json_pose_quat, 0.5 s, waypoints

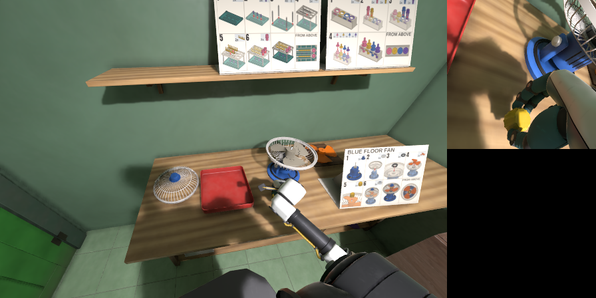R 366 -429 54, -1 -2 -100, 84 -54 0, 24, tips 14 27 124, 24 65 125, 6 65 125, -10 43 56, -22 41 51. Base. Camera 69 -38 704, 72 -29 -63, -37 -93 0
{"arm": {"position": [0.366, -0.429, 0.054], "rotation": [0.006, 0.879, 0.477, -0.011], "gripper": 0.024, "thumb": [0.014, 0.027, 0.124], "index": [0.024, 0.065, 0.125], "middle": [0.006, 0.065, 0.125], "ring": [-0.010, 0.043, 0.056], "little": [-0.022, 0.041, 0.051]}, "base": [0.000, 0.000, 0.000]}

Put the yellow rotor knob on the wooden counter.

{"arm": {"position": [0.365, -0.431, 0.021], "rotation": [-0.001, 0.887, 0.462, 0.000], "gripper": 0.008, "thumb": [0.017, 0.048, 0.118], "index": [0.022, 0.055, 0.122], "middle": [0.006, 0.055, 0.121], "ring": [-0.010, 0.042, 0.056], "little": [-0.021, 0.041, 0.051]}}
